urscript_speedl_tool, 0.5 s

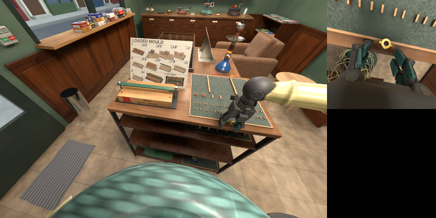R 335 472 315, 0 100 1, 96 0 -27, 63. Camera 492, 0 74 67, 100 0 0

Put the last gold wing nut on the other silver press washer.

speedl(in_tool([0.003, 0.002, -0.013, 0.00, -0.01, 0.00]), a=5)
rq_move(152)
